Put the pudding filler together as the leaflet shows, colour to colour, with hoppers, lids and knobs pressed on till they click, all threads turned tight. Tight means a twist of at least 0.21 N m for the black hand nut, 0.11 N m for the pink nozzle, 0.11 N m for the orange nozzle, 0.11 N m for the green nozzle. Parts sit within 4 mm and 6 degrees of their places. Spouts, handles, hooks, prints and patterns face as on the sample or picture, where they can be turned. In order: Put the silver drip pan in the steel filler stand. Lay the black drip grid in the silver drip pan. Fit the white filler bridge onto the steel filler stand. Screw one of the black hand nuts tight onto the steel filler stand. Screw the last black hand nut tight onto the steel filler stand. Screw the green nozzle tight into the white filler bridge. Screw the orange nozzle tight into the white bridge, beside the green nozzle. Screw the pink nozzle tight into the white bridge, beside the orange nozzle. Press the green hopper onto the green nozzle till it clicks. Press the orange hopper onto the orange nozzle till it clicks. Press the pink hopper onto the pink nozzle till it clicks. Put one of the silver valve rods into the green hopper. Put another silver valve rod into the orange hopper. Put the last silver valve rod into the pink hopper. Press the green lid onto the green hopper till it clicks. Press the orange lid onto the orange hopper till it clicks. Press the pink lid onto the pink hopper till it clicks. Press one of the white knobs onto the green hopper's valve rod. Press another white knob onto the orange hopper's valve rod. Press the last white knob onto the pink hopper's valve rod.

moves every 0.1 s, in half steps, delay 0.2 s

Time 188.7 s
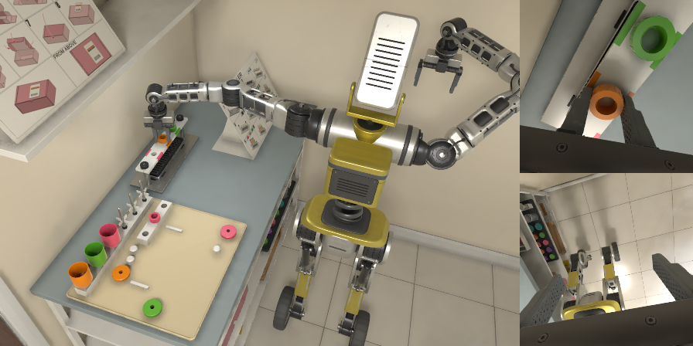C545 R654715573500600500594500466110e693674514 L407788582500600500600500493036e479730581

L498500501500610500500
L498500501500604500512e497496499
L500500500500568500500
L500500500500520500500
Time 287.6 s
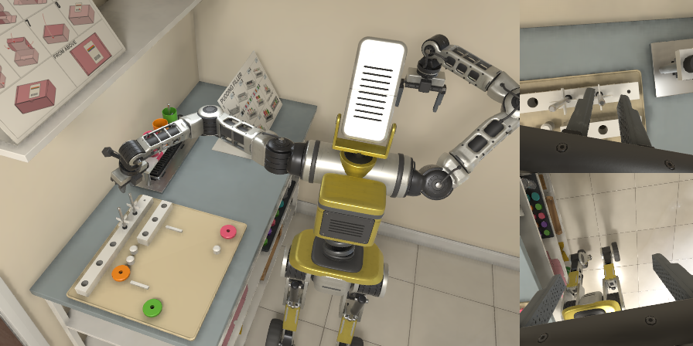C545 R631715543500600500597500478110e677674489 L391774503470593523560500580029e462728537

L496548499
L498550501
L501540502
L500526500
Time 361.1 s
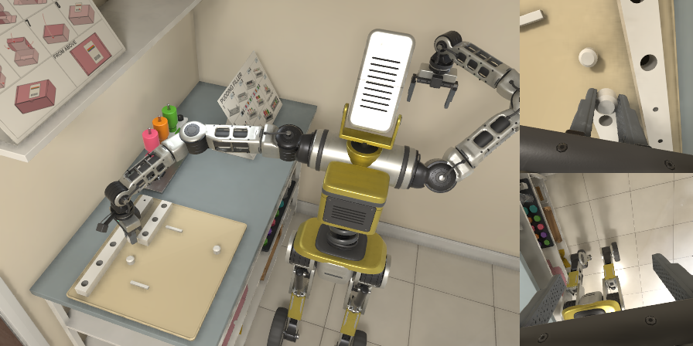C545 R643715549500600500596500470110e684674492 L398795470499600500432500574025e452724519

L506450589
L506452589
L504452590
L504450590
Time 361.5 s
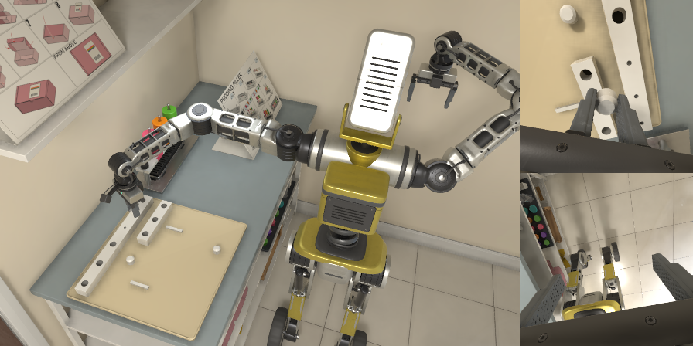C545 R643715550500600500596500471110e684674492 L399785487499600500432500574025e456720531

L504450590
L505450587
L504450588
L504450590
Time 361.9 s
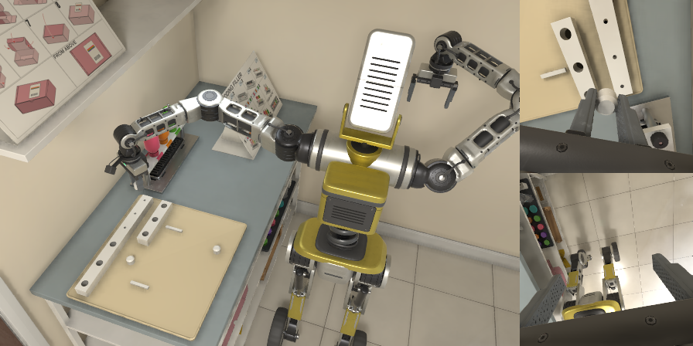C545 R643715550500600500596500471110e684674492 L400774507500600500432500574025e463716544

L504450590
L504450590
L504452590
L505454592
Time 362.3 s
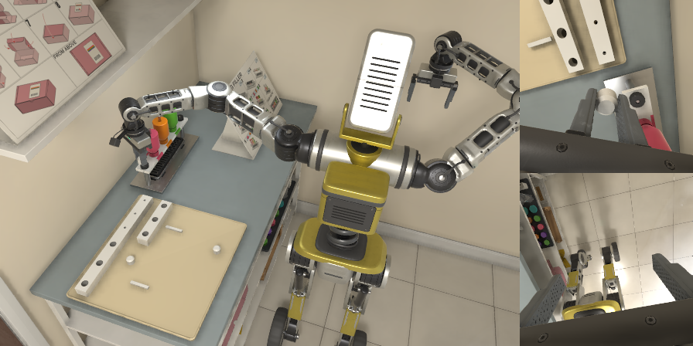C545 R643715550500600500596500471110e684674492 L401761529500600499432500574025e470712553

L506458594
L506464595e509482507
L504470596e504480501
L504478594e496486495
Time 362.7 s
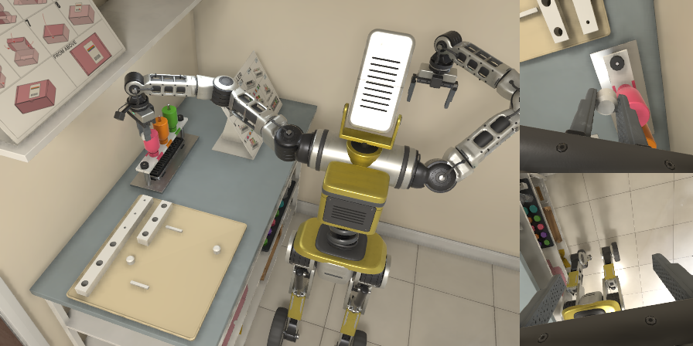C545 R643715550500600500596500471110e684674492 L403751549500600499432500574025e474709556

L503484582e492490490
L502490561
L502494535
hold
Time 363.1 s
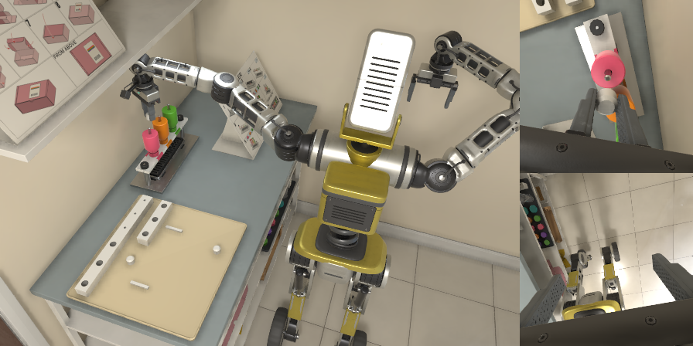C545 R643715550500600500596500470110e684674492 L404747568500600499433501574025e472707554

hold
L500500500
hold
B505500500
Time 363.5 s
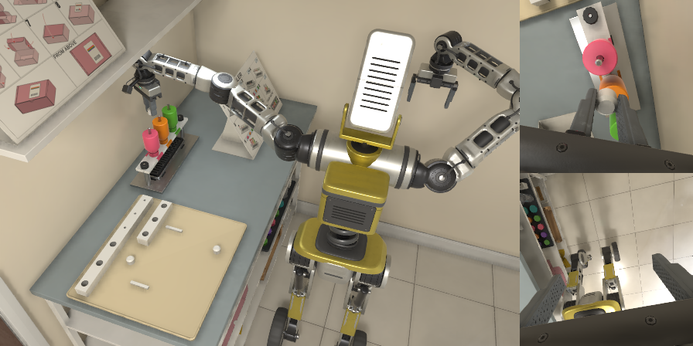C545 R643715550500600500596500470110e684674492 L404746571500600500432500574025e472706553

B516500500
B532500500
B545500500
B551500500
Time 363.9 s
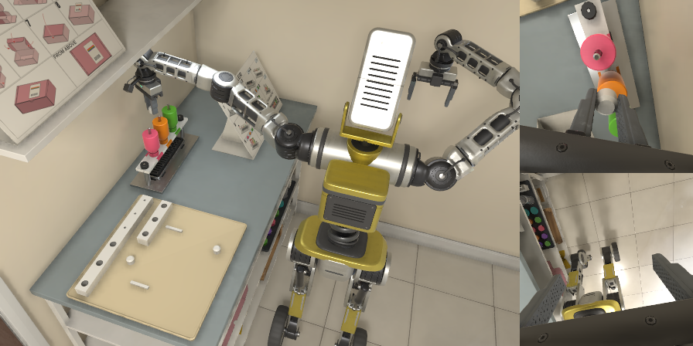C545 R644715553500600500596500471110e685674495 L405746575500600500433500574025e473706556

B550500500
B542500500
B528500500
hold
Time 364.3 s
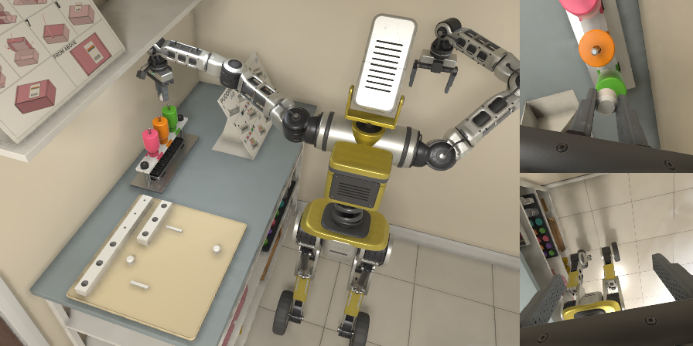C545 R651715577500600500596500470110e693674519 L412746598500600500433500574025e480706580

hold
hold
hold
hold
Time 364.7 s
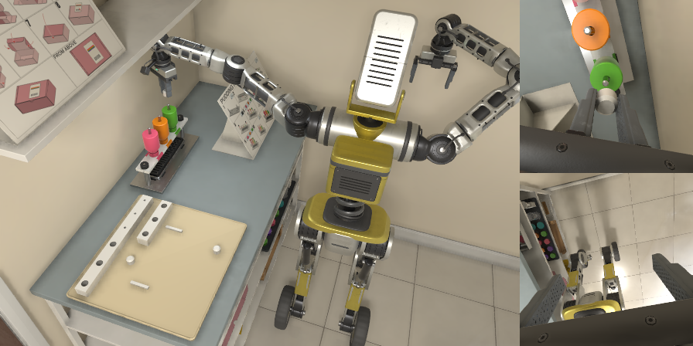C545 R652715578500600500596500471110e693674522 L413746600500600500433500574025e481706583

hold
hold
hold
hold
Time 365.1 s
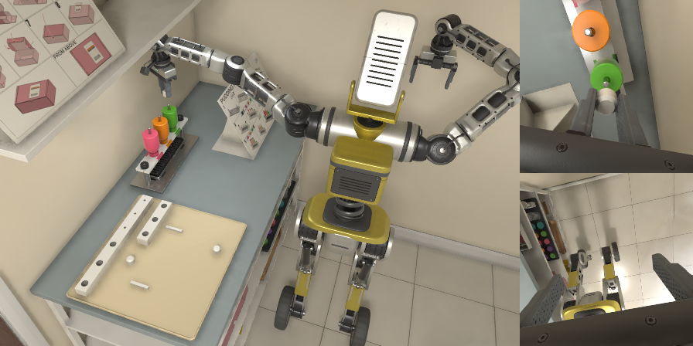C545 R652715579500600500596500471110e693674522 L413746600500600500433500574025e481706582

hold
L501500502
hold
hold
hold
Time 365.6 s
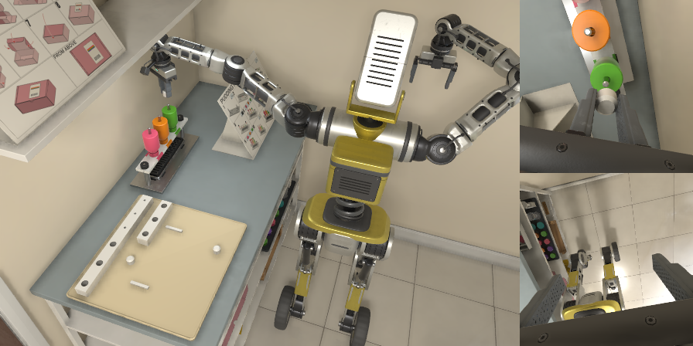C545 R652715579500600500596500470110e693674522 L413746601500600500433500574025e481706582

hold
hold
L499500498
hold
L499500498
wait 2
L502522499
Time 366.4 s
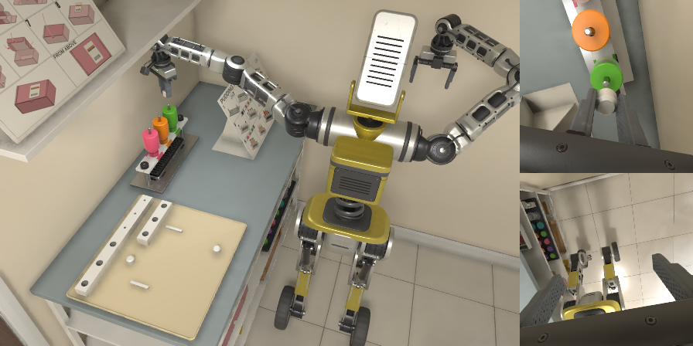C545 R652715579500600500596500470110e693674522 L413746600500600500433500574025e481706582

L502544499
L502550499
L501546497
L501538497
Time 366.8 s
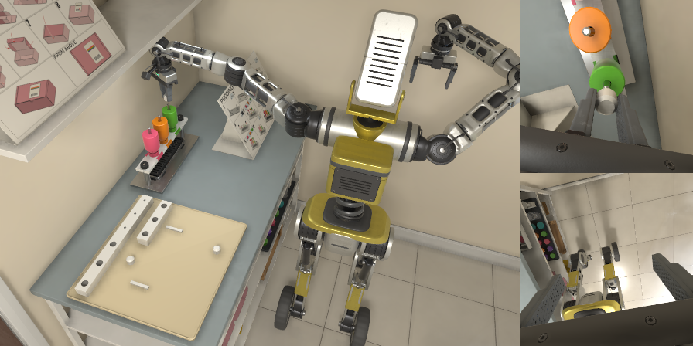C545 R652715579500600500596500470110e693674522 L413752600500600500433500574025e482709584

L500530500
L500524500
L500528500
L498530501
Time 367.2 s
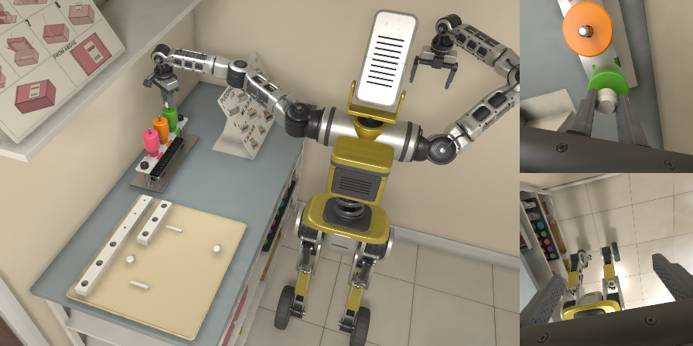C545 R652715579500600500596500471110e693674522 L413759600499600500433499574025e484713587

hold
L497528499
hold
L499524498
